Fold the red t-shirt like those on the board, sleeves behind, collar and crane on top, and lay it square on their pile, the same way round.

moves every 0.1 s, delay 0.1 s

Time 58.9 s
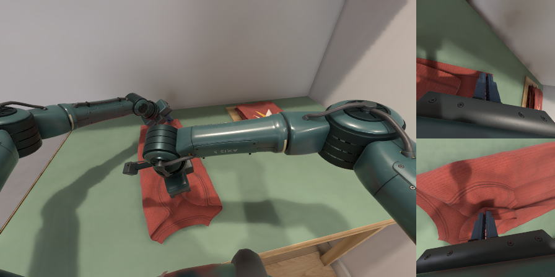C539 R477602322500595531462471588004e551539300 L455605412531570565577442525004e404548311 E511539

R490500496500500501500 L495501498
R490501496 L495500498
R491501496 L496499498
R493502497 L496500499
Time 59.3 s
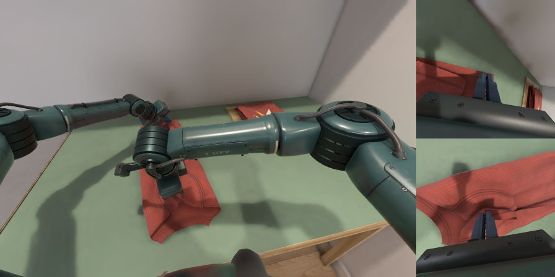C539 R472602320499595531463471588004e547540299 L453605411531569565577442526004e402548310 E511539

hold
R499501499
hold
hold
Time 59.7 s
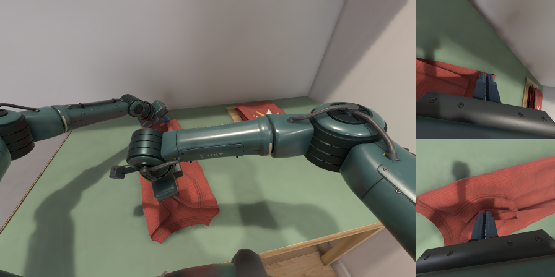C539 R471603319499595531463471588004e547540299 L452605411531569565577442526004e402548310 E511539

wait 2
R497499499499500501511 L499499499500500500515
R494498498499500502500 L498498498
R492498498499500503500 L496497498e496495497
R492498497499500504500 L495497498e497495499
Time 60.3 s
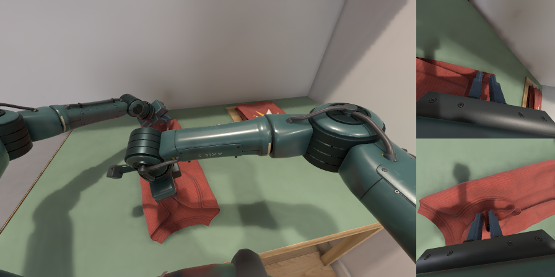C539 R469603319496595530463471588015e546540299 L451605410531569565577442526019e401547309 E511539

R491498497499500504500 L495498498
R490498497499500504500 L496498498
R489498496498500504500 L496497498
R489499496498500504500 L495498497
